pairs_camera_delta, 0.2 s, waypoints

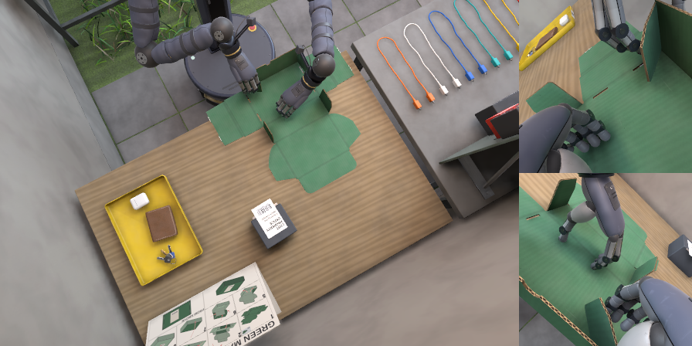R -39 -343 1177, 1 16 99, 61 78 -14, 47, tips 16 19 124, 21 78 125, 4 83 125, -12 78 122, -27 80 110. L 112 -267 1213, 0 16 99, 82 -56 10, 67, tips 16 -4 124, 21 -85 125, 4 -87 125, -12 -87 122, -28 -89 109. Base. Camera 1174, 0 -15 -99

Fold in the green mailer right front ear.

R: position x=+6 y=-3 z=+5 rotation rx=+0.4 ry=-0.4 rz=-0.1 grip=-24 thumb thumb_x=+1 thumb_y=+19 thumb_z=-3 index index_x=+0 index_y=-10 index_z=-1 middle middle_x=+0 middle_y=-4 middle_z=+0 ring ring_x=+0 ring_y=-2 ring_z=+0 little little_x=+0 little_y=-2 little_z=-1 | L: position x=+1 y=+0 z=+18 rotation rx=+0.1 ry=-0.9 rz=+0.0 grip=-3 thumb thumb_x=+0 thumb_y=-3 thumb_z=+0 index index_x=+0 index_y=+0 index_z=+0 middle middle_x=+0 middle_y=+0 middle_z=+0 ring ring_x=+0 ring_y=+0 ring_z=+0 little little_x=+0 little_y=+0 little_z=+0 | base forward=+0 left=+0 turn_left=+0.0
